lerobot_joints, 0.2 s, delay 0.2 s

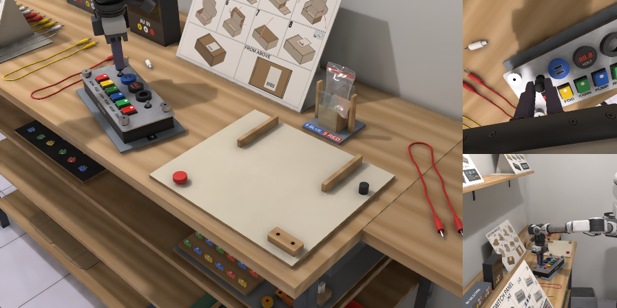R joints -73 109 100 99 73 78 -171, 712 211 85, -1 1 -100, -53 -85 0, 16. Torso joints 633. Base. Camera -36 -823 736, 59 54 -60, 66 -75 -4
{"j1.pos": -72.8, "j2.pos": 109.1, "j3.pos": 99.9, "j4.pos": 99.4, "j5.pos": 72.6, "j6.pos": 78.3, "j7.pos": -170.9, "grip.pos": 15, "t1.pos": 632.6, "forward.pos": 0.0, "left.pos": 0.0, "turn_left.pos": 0.0}

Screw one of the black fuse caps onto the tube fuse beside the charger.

{"j1.pos": -72.8, "j2.pos": 107.6, "j3.pos": 100.2, "j4.pos": 99.7, "j5.pos": 74.1, "j6.pos": 77.9, "j7.pos": -162.6, "grip.pos": 0, "t1.pos": 632.6, "forward.pos": 0.0, "left.pos": 0.0, "turn_left.pos": 0.0}
